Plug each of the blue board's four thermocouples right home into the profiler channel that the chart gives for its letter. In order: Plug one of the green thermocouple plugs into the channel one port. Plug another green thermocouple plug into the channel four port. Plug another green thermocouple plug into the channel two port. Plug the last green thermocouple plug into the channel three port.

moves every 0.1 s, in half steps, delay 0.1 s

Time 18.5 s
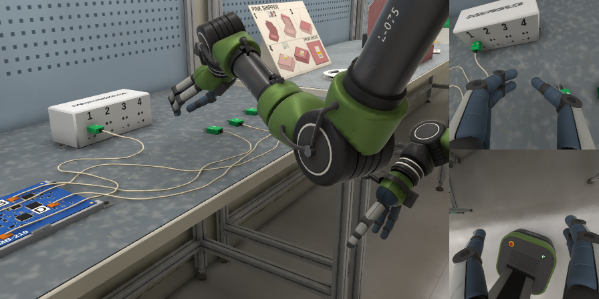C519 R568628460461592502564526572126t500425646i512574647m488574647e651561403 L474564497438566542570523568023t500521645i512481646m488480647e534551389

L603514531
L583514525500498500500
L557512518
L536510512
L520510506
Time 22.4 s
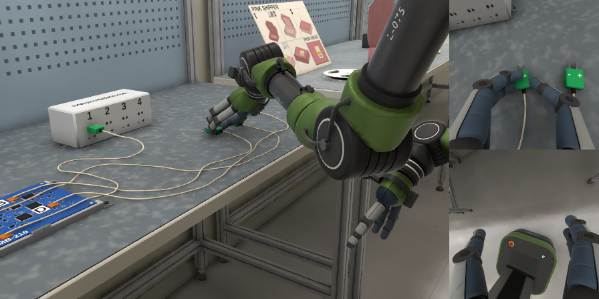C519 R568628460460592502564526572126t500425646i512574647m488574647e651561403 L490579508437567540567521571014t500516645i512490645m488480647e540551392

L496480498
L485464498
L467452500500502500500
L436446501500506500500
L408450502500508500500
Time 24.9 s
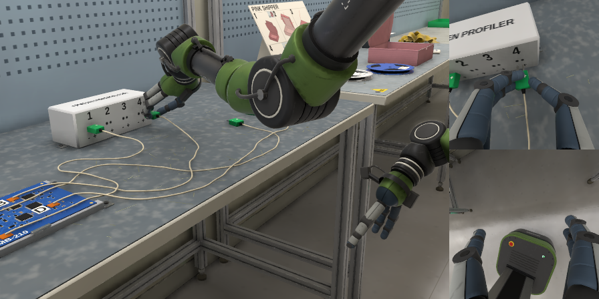C519 R568628460461592502564526572126t500425646i512574647m488574647e651561403 L452570516440566545574523564011t500515644i512493644m488480647e518536406

L491498508501500502500t500490496m500517494
L490498506
L490496506
L491496508
L491498508
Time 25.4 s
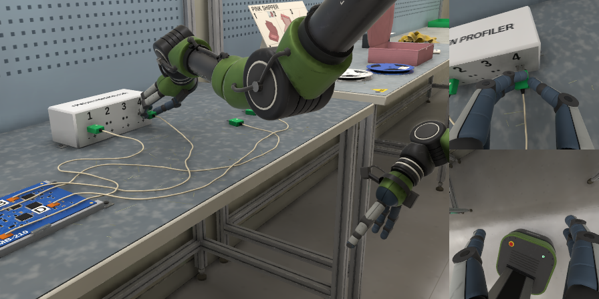C519 R568628460461592502564526572126t500425646i512574647m488574647e651561403 L450570518440566545573524564009t500514644i512496642m488479647e517533408

L489498509
L486498511t500487495i500503499m500520493
L485498514t500484493i500505498m500522492
L485500514t500481491i500507496m500524490
L484498515t500478489i500507496m500526489
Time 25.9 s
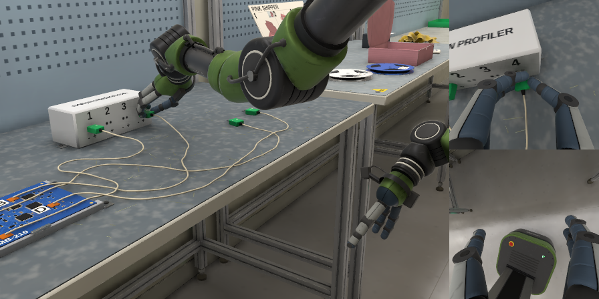C519 R568628459460592502564526572126t500425646i512574647m488574647e651561403 L448571520440566545573524564007t500514644i512500641m488480646e515530410

L483496514t500477488i500507496m500529487
L485496510t500477488i500506497m500532486
Lt500478489
L495498503i500504498
hold
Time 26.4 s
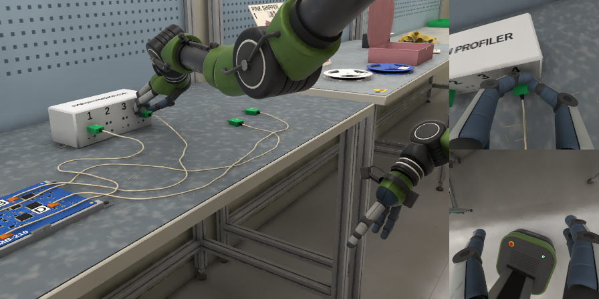C519 R568628460460592502564526572126t500425646i512574647m488574647e651561403 L446571522440566545573524564003t500511643i512504639m488478646e513526413

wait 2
L498498501t500489495i500502499m500518494
L500498500t500499500i500501500m500501500
L502498496t500501500i500498500m500499500
L505496492t500503500i500497500m500498500
L506492491i500497500m500499500
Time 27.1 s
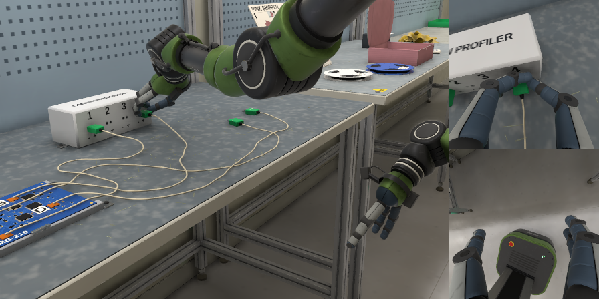C519 R568628460461592502564526572126t500425646i512574647m488574647e651561403 L446571522439566545573524564006t500513643i512503639m488476647e513527413

L506488491
L506482491t500501500
L510476489m500501500
L517470486t500502501i500489504m500503500
L528466484t500503502i500485506m500505500
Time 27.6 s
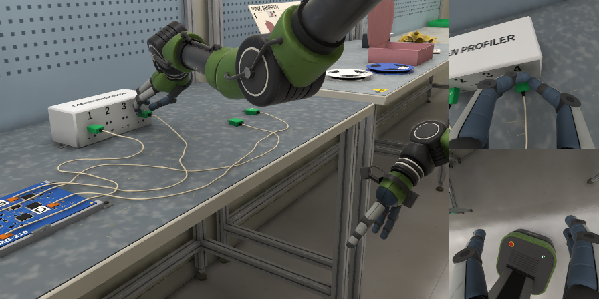C519 R568628460461592502564526572126t500425646i512574647m488574647e651561403 L447568520440566545573524564011t500515643i512501639m488475647e514529411

L550468482t500504502i500484506
L574472479500502500500i500489504
L600482481500506500500t500503501i500493502
L613490484499510498500i500496501
L622498491499516498500
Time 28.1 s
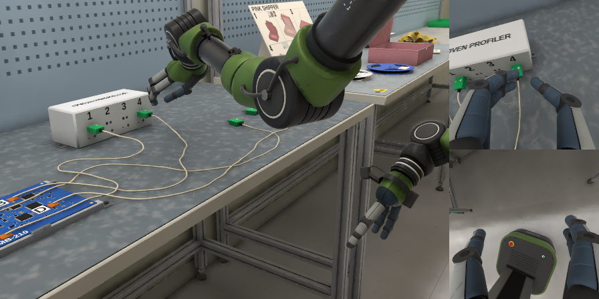C519 R568628460461592502564526572126t500425646i512574647m488574647e651561403 L459562517440566546574523563021t500519645i512483646m488480647e521537406

L623502495501518497500i500498500
L622508498501520497500
L621510500501518497500
L623512502501518497500
L619514504502516499500
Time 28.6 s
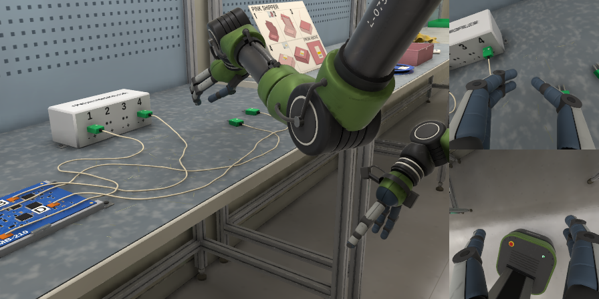C519 R568628460461592502564526572126t500425646i512574647m488574647e651561403 L485563516448566553582522553024t500521646i512480646m488480647e532545400

L603516505500514500500
L581516505500510500500
L557516504
L537512502
L522510500
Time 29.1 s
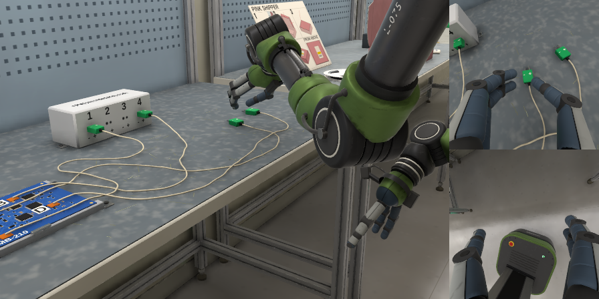C519 R568628460460592502564526572126t500425646i512574647m488574647e651561403 L506567517453567558587522545024t500521646i512480646m488480647e540549397

L511508498
hold
L503502498
hold
hold
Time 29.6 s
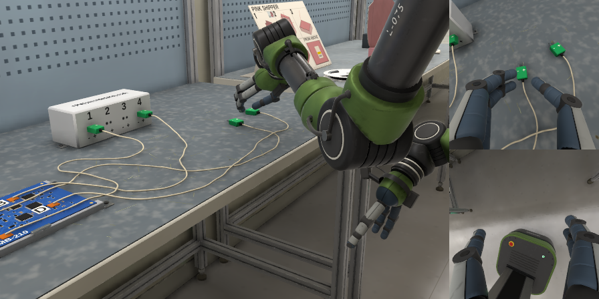C519 R568628460460592502564526572126t500425646i512574647m488574647e651561403 L509568517453567558587522545024t500521646i512480646m488480647e541549396

hold
L494504502t500506500i500495501m500495500
L488512508500502500500
L478522514i500496500
L476528518500504500500
L476532518
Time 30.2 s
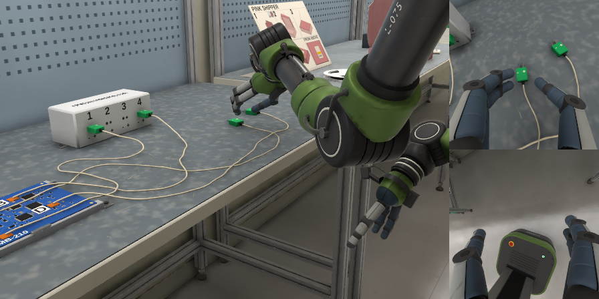C519 R568628460460592502564526572126t500425646i512574647m488574647e651561403 L508571519454567558587522544033t500526646i512476647m488476647e540548397

L480532517i500499500
L486528511
L491520508
L495512503
L497506502
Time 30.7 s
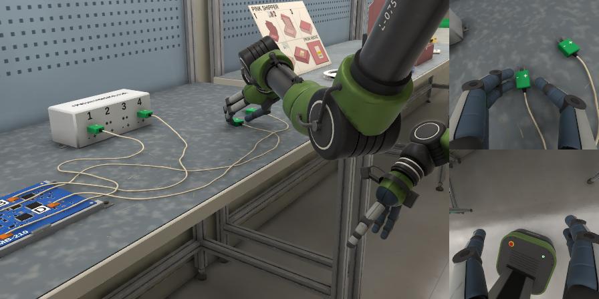C519 R568628460460592502564526572126t500425646i512574647m488574647e651561403 L503578523455567559588522543035t500527646i512475647m488475647e538546400

L499504498
L499502498
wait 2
Lt500495500i500505500m500506499
L498502497
L496500498500500500500t500495500i500505500m500506500
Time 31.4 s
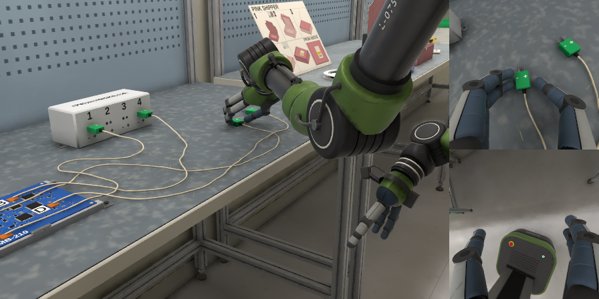C519 R568628460460592502564526572126t500425646i512574647m488574647e651561403 L503578523455567559588522543030t500524645i512477647m488477647e538546400

L498500497t500495500i500505500m500505500
Lt500495500i500505500m500505500
Lt500499500i500501500m500501500
Lt500490496i500507497m500508497
Lt500483492i500512495m500514494
